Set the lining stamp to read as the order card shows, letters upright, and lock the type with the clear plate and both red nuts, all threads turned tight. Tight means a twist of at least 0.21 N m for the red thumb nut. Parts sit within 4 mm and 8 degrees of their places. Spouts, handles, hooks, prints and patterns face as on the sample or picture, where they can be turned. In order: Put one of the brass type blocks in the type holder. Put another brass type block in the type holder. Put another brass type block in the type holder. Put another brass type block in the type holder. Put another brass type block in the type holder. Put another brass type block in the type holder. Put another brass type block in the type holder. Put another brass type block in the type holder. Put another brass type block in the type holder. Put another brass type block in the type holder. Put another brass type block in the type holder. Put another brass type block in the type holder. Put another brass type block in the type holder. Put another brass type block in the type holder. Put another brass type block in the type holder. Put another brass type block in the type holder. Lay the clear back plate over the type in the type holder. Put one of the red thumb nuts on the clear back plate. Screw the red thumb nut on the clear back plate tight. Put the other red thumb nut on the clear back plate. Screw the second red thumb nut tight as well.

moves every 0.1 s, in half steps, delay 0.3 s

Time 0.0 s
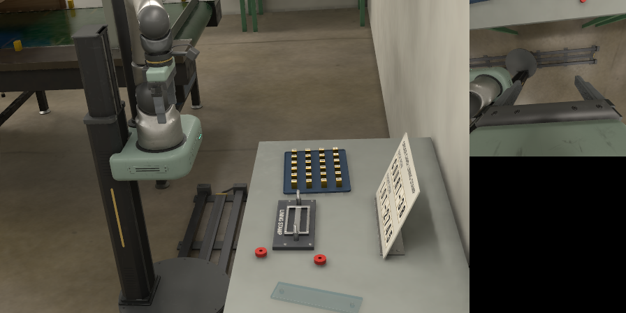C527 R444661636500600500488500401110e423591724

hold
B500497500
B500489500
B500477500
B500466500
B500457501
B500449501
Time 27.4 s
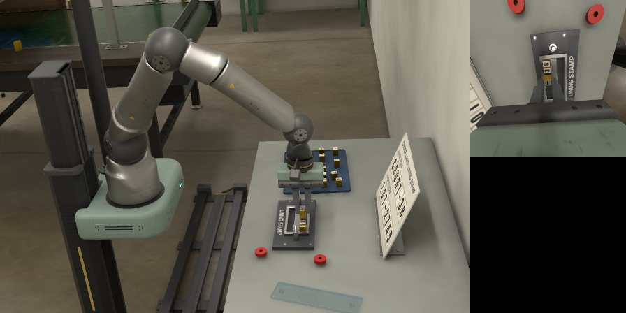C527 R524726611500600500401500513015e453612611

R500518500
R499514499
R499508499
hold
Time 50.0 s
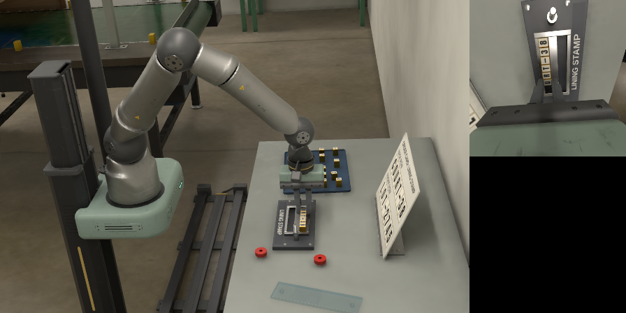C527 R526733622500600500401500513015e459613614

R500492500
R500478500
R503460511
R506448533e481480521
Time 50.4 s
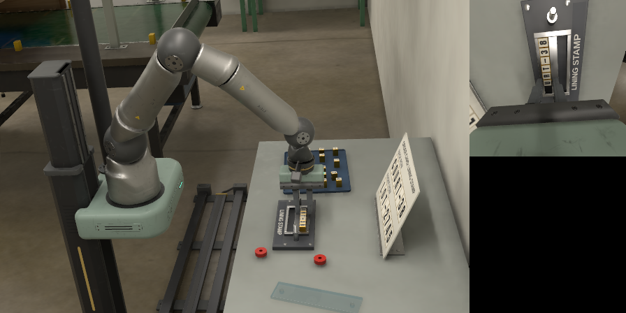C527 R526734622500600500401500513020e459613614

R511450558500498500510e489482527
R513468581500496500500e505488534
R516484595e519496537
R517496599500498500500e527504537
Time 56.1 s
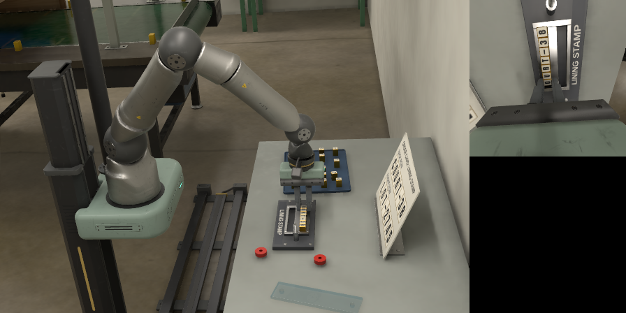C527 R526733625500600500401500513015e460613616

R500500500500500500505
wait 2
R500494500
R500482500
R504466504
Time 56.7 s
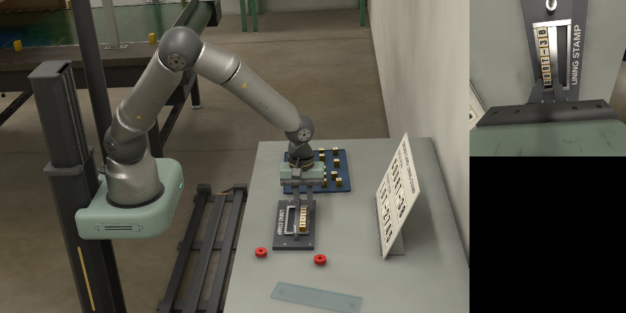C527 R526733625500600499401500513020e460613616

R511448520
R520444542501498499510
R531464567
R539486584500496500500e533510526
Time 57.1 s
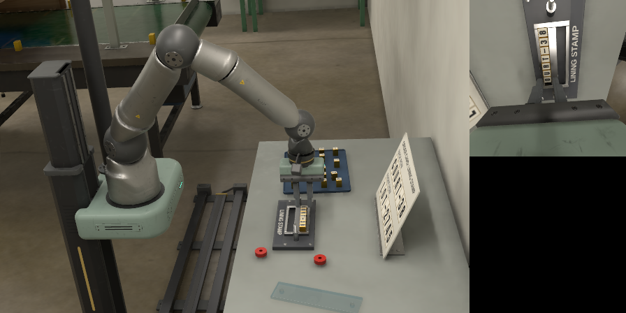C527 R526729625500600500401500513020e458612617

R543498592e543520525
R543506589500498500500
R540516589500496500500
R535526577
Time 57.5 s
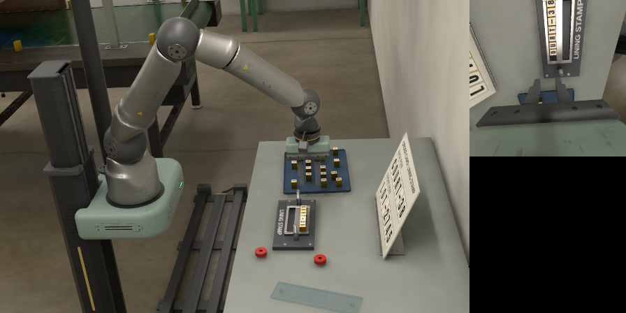C527 R533721639500600500401500511030e460610623

R524536552500498500500
R513536529
R507526510
R501514501
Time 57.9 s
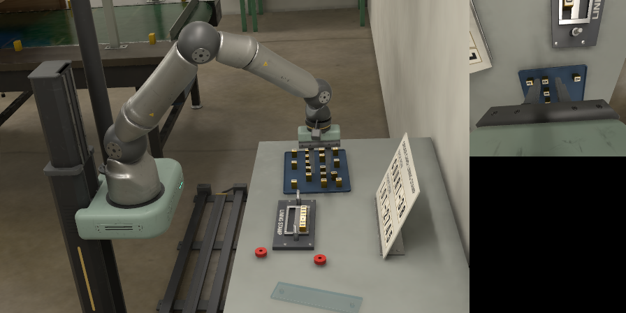C527 R542724658500600500400500508030e471616630

hold
hold
hold
R500514500
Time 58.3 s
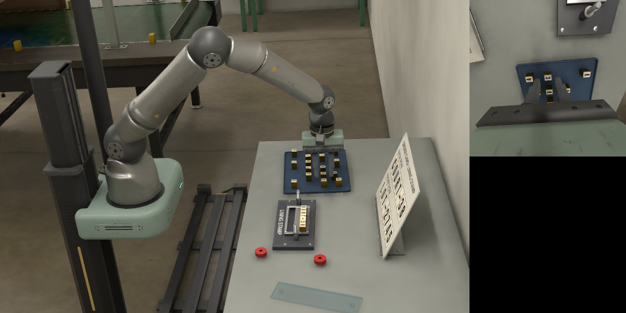C527 R544730662500600500400500508030e476620632

R499526501e513514493
R499524501
R500514500
R501508501
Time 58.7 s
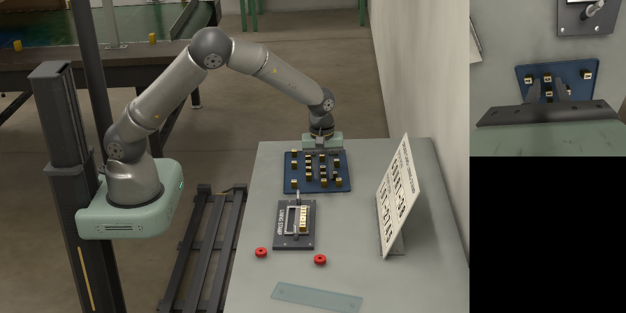C527 R543732662500600500400500508030e476620632

hold
hold
R500498500500500500470
hold
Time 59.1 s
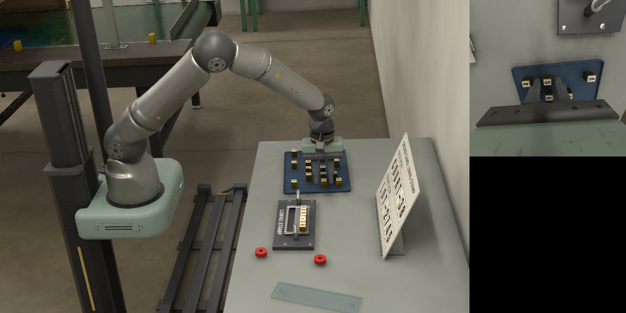C527 R543735662500600500400500508030e478622631

hold
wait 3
R499482499
R497464494
R488446476
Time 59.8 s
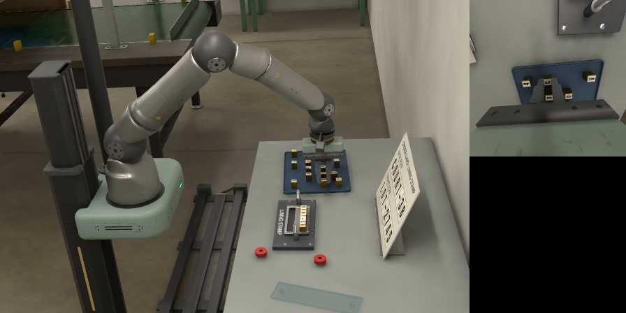C527 R543735662500600500400500508015e478622631

R479436454500502500500
R464450430500504500500
R456476413501504501500e444470462
R453494404501504501500e449480458
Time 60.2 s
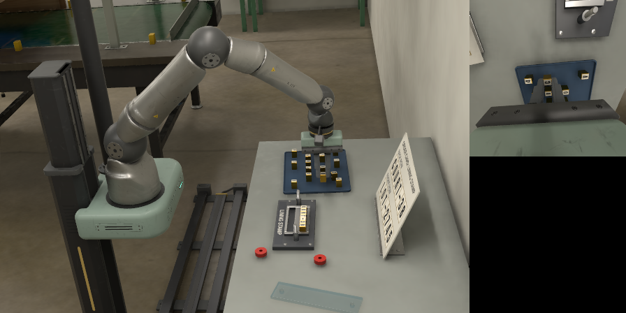C527 R542728660500600500400500508015e474618631

R453504407500504500500e456484465
R461516427e471492472
R473522446500502500500
R485522470
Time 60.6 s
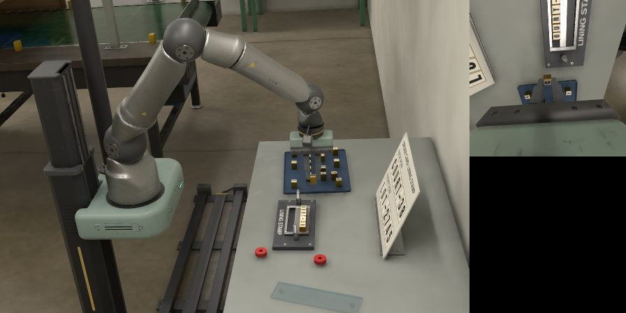C527 R533721641500600500401500511015e461611623

R495516489
R500510500499500501500
hold
hold
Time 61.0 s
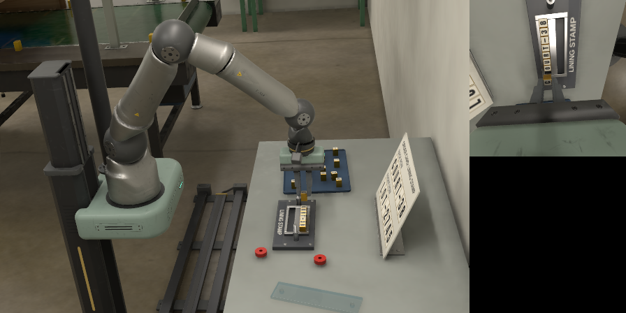C527 R527725629501600501401500513015e457610618

hold
R500512500
R500524500
R500526500
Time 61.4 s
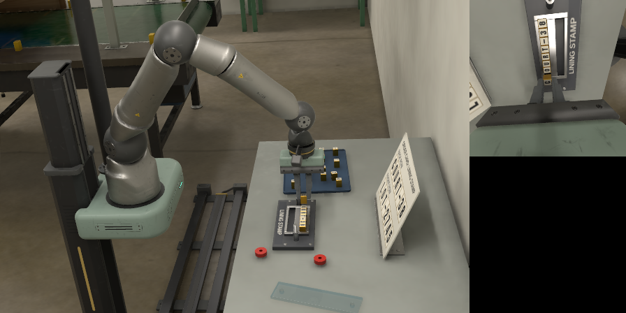C527 R527726629500600500401500513015e458610618

R500522500
R500518500
R500514500
R500508500
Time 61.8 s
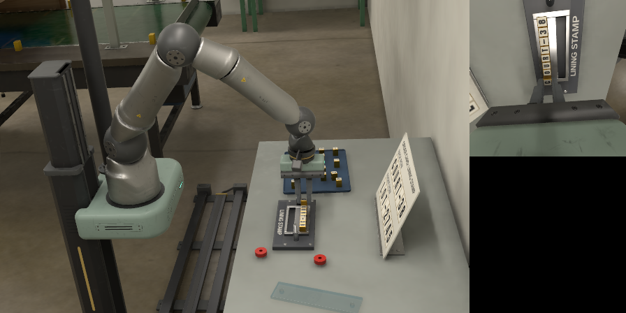C527 R527730629500600500401500513015e460612618

hold
hold
R500502500500500500510
R500502500500500500505
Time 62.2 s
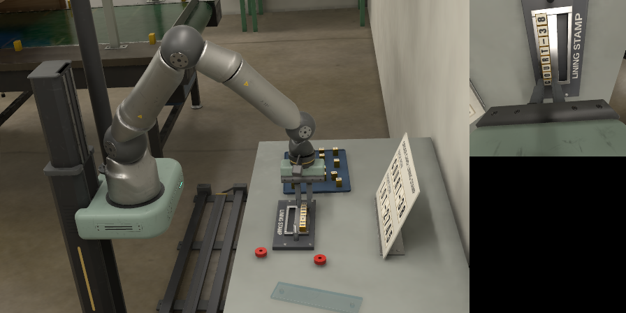C527 R527733629500600500401500513015e461613618

hold
hold
R500492500
R500476500
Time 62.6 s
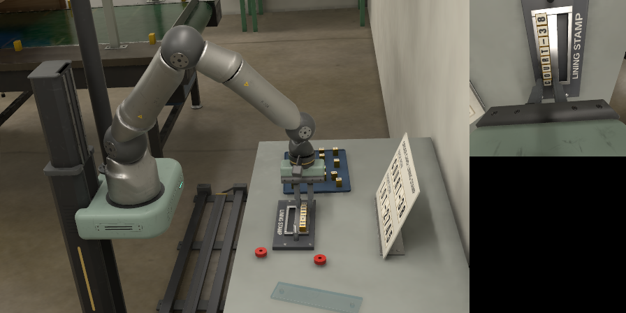C527 R527734629500600500401500513020e461613618

R501456504
R502440514e471478511
R509446536500500500510
R514470558
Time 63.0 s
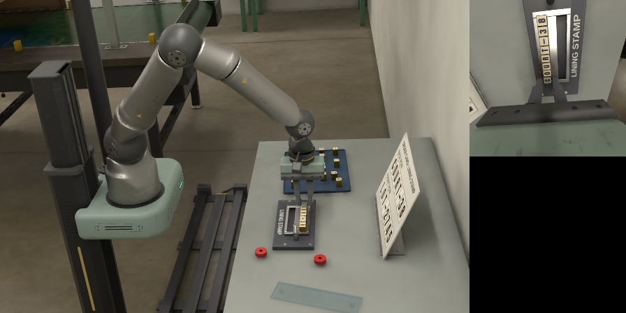C527 R527730629500600500401500513020e460612618

R521492580500498500500
R523500591
R526500597500498500500e537512531
R527500598e537516531
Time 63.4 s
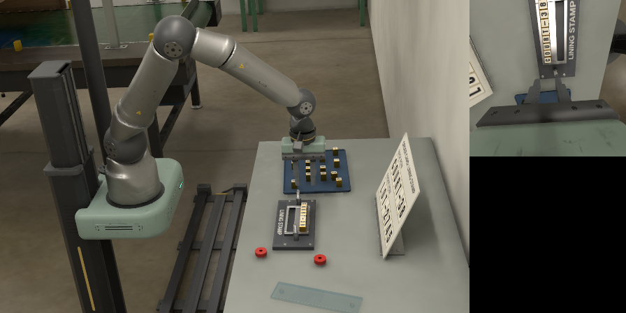C527 R529721639500600500401500513030e457608622

R524500598500498500500e537516536
R524500601
R526500600501498499500
R524502598
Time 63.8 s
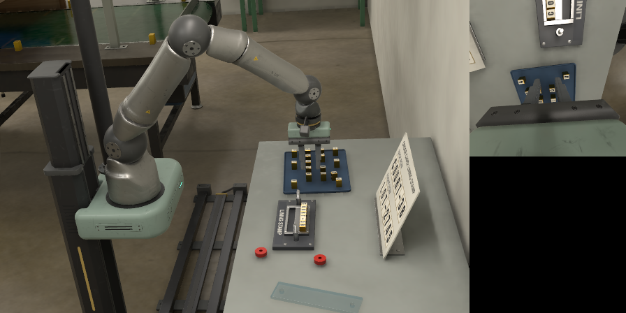C527 R535721661500600500401500511030e465611630

R526500597500498500500
R527502598e540532545
R524508598501498499500
R523518594
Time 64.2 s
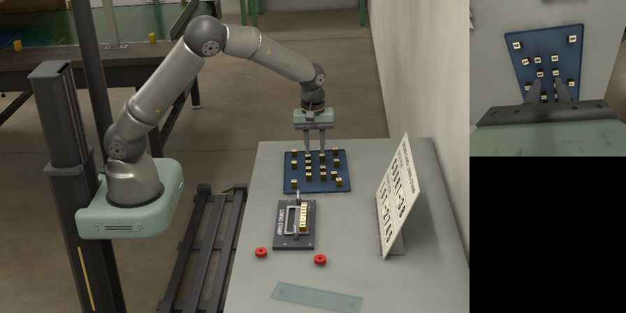C527 R540721683500600500400500510030e473615640

R519528578500498500500
R513538551
R508534526
R503522511
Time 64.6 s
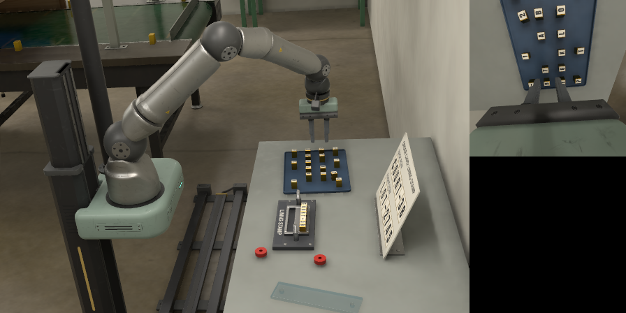C527 R545723702500600500400500509030e482623652

R501512501
hold
hold
hold
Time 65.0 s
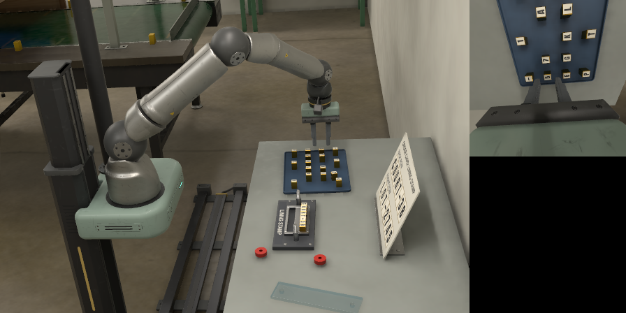C527 R547730710500600500400500508030e487628658

R500514500
R500526500e510514496
R500524500
R499516499
hold
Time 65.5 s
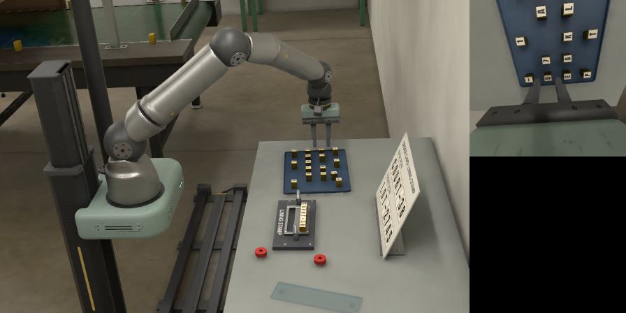C527 R547731710500600500400500508030e487629658

R500502500
R500500500500500500470
hold
hold
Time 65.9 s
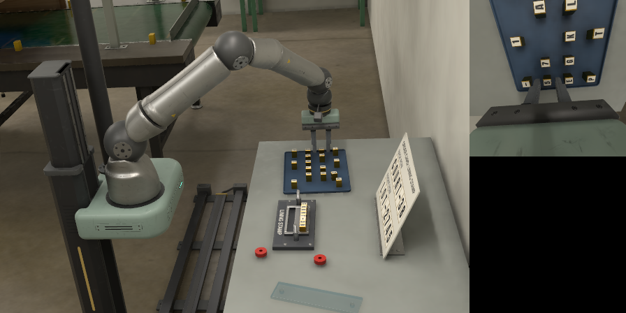C527 R547735710500600500400500508030e489631658

hold
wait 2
R500482500
R499462496
R494440476
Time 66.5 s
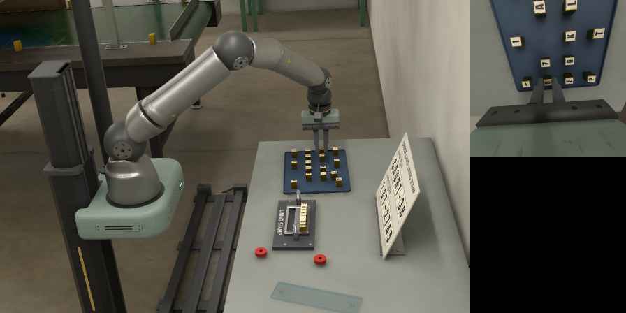C527 R547735710500600500400500508015e489631658

R486430453
R478444427e456450448
R473466407500502500500e455456441
R470486399e456462442
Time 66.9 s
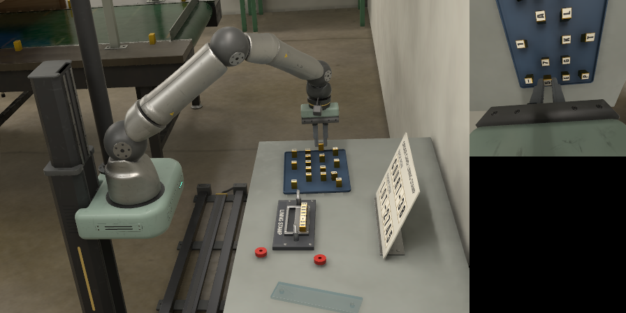C527 R547728707500600500400500508015e485627656

R467494399e456466448
R467498396e456470451
R467500396499502501500e456476454
R470500396e456478456
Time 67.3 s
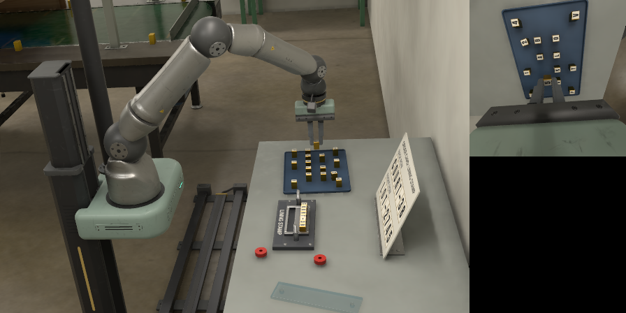C527 R541719688501600500400501509015e475616644

R470500396500502500500e459480459
R469500397e457482461
R469500397500502500500
R470500396
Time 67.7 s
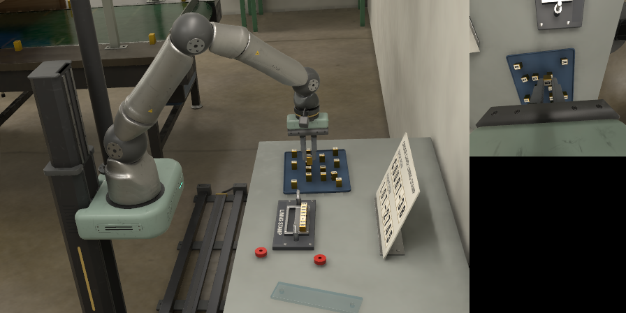C527 R534719665500600500400500510015e465610633

R469500397499502501500
R467500396e464494465
R470500396e466498461
R470506396500502500500
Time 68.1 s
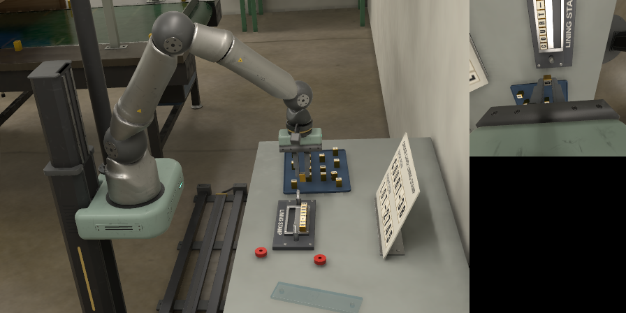C527 R527719641501600500401501511015e455607625

R471514403
R475524422
R483532447
R492528474
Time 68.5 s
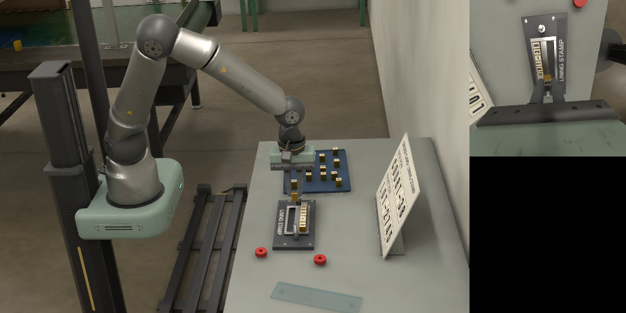C527 R521719621500600500401500512015e448606617

R497518491
hold
hold
hold
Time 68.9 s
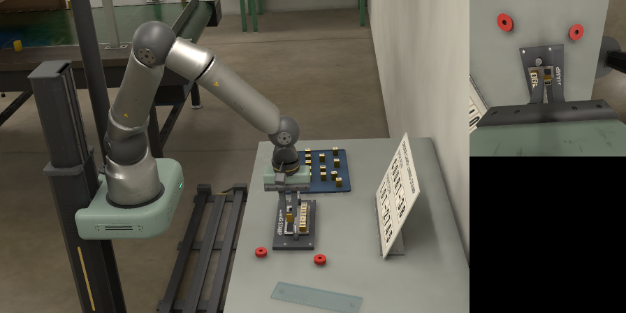C527 R516725606500600500401500512015e447608612

hold
R500512500
R500524500
R500528500
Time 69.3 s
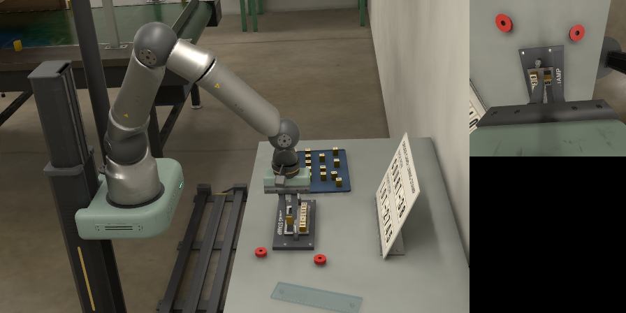C527 R516726605500600500401500512015e447608611

R500524500e510512485
R500518497
R500514497
hold
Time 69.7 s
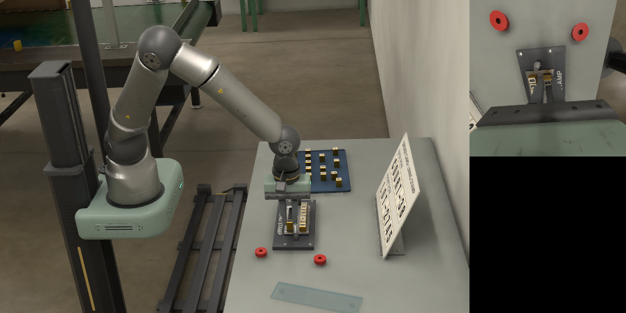C527 R516731605500600500401500512015e450610610

hold
R500502500500500500510
R500502500500500500505
hold
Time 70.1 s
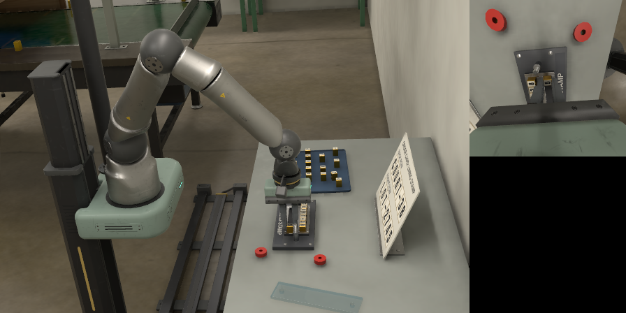C527 R516733605500600500401500512015e451612608

hold
R500498500
R500486500
R503474503
R511474517
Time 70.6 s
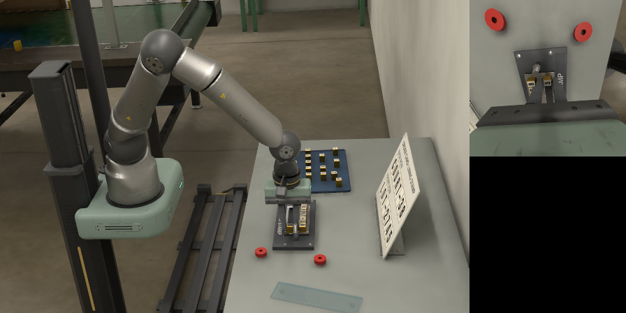C527 R516734605500600500401500512020e451612608

R523478536500500500510
R541484558
R552490575500498500500
R557496584e543516522
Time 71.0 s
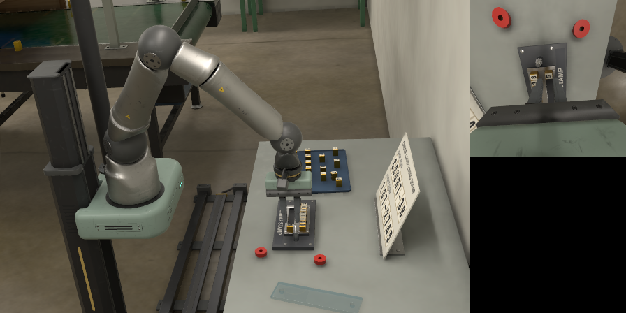C527 R517729608500600500401500512020e450610610

R556498585500498500500
R557500584
R557500584500498500500
R557502584500496500500
